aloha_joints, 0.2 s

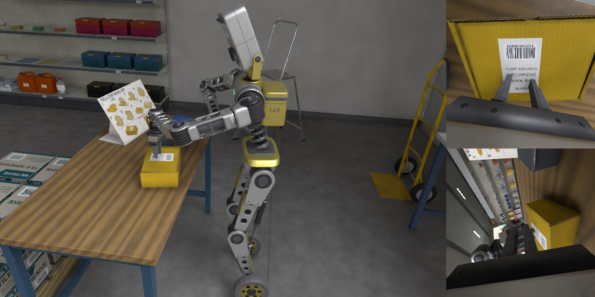R joints 61 45 -124 134 -42 -89 21, 374 -116 953, 95 21 -23, -24 -1 -97, 13. L joints 72 12 -85 75 71 -86 51, 483 15 902, 3 0 -100, 21 98 1, 36. Torso joints 472. Base. Camera 202 1471 1723, -3 -88 -48, -100 2 3
[1.255, 0.203, -1.492, 1.309, 1.243, -1.494, 0.894, 0.33, 1.069, 0.778, -2.170, 2.344, -0.727, -1.561, 0.372, 0.12, 0.472, 0.000, 0.000, 0.000]

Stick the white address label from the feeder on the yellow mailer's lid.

[1.233, 0.218, -1.501, 1.354, 1.225, -1.489, 0.927, 0.33, 1.092, 0.846, -2.184, 2.373, -0.744, -1.522, 0.381, 0.12, 0.472, 0.000, 0.000, 0.000]
